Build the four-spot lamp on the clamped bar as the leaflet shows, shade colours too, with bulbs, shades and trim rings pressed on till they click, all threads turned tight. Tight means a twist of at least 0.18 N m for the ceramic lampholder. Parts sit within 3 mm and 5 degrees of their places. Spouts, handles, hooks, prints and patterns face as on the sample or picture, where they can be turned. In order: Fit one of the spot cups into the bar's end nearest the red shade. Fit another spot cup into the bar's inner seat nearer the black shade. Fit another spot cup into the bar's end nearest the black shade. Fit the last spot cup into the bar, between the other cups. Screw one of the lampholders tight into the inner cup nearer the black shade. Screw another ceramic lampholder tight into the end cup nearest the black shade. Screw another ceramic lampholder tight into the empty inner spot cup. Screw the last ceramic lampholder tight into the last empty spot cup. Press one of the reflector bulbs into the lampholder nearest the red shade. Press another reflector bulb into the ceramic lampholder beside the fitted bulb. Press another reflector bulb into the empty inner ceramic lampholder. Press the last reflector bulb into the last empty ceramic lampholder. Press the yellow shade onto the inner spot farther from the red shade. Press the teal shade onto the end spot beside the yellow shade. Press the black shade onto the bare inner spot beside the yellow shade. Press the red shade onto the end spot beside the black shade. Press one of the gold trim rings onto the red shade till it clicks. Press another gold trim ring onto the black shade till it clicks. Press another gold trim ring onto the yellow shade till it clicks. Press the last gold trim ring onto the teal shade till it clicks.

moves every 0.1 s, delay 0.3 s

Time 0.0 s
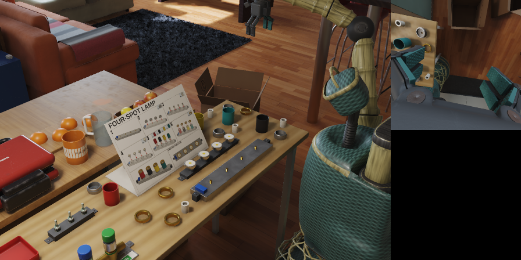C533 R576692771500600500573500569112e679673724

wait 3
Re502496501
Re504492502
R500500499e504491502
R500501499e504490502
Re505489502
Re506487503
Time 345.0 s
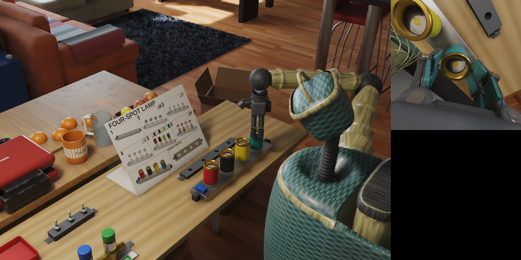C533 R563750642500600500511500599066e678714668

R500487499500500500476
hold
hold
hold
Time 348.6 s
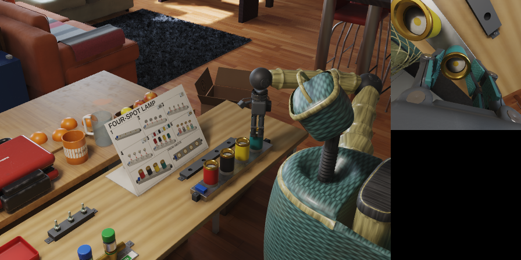C533 R563749642500600500511500599055e678715668

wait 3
R499499500
hold
R499498500
hold
hold
R500500500
R500501500
hold
hold
R499501500500500500516
hold
hold
R500500499
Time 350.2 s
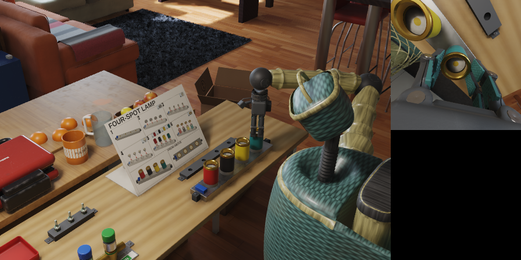C533 R563749642500600500512500599057e678715668

R500493499
R500483499
R499472499500500500540
R499462499500500500540
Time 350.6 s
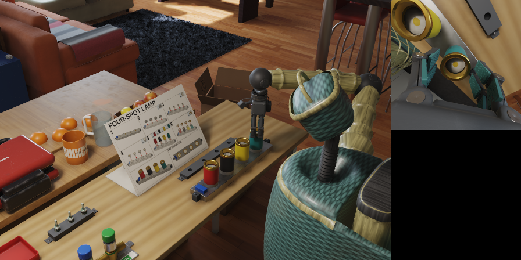C533 R563748642500600500512500599071e678714668

R499461499500500500538
R500466499
R500476500
R500485500
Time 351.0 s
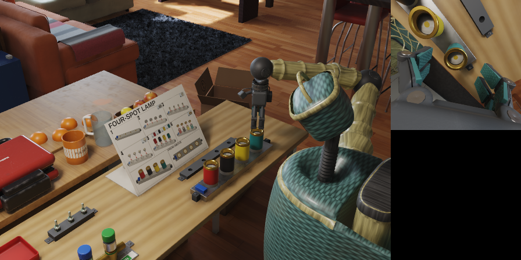C533 R563734642500600500511500599112e676709668

R499491500e496500502
Re497502502
hold
R500500499
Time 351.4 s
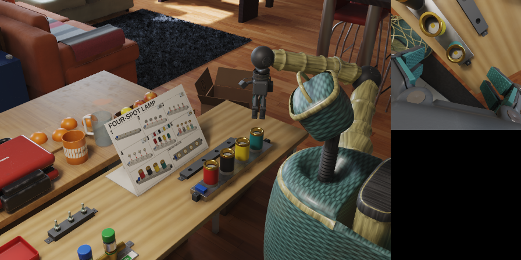C533 R563726642500600500511500599112e674706668

hold
hold
hold
hold
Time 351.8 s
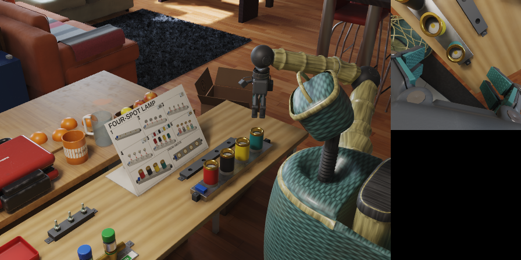C533 R563726642500600500511500599112e674706668

hold
hold
hold
hold
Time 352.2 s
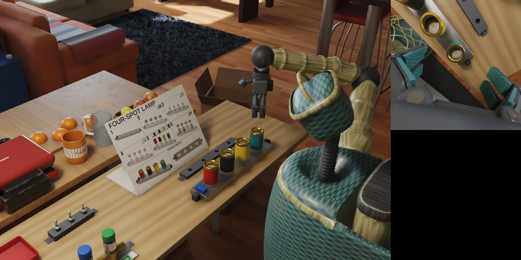C533 R563726642500600500511500599112e674706668

hold
hold
hold
hold
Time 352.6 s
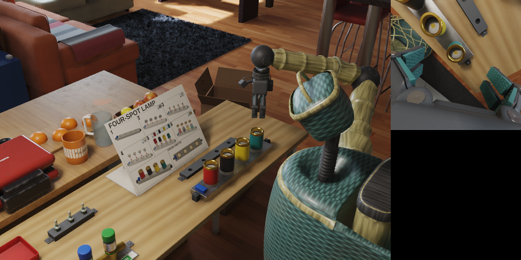C533 R563726642500600500511500599112e674706668

done
